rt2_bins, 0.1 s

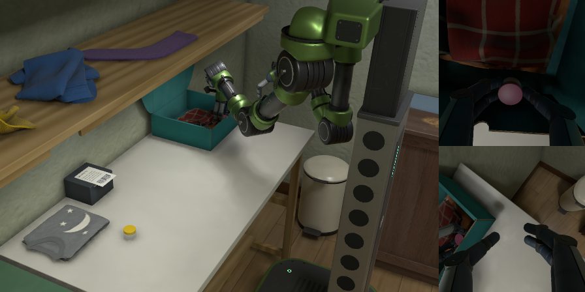R 411 -385 128, 40 -7 -91, -69 -68 -25, 40, tips 0 -29 145, 12 28 147, -12 28 147. L 537 -240 59, 0 0 -100, 1 -100 0, 30, tips 0 23 145, 12 -23 146, -12 -25 146. Base. Camera -304 1533 1040, 38 -78 -49, -89 -45 3

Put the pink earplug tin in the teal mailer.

0 128 128 128 128 128 128 174 128 128 128 128 128 128 128 128 128 128 128 124 128 128 128 223 128 128 128 128 128 128 128 128 128 128 128 128
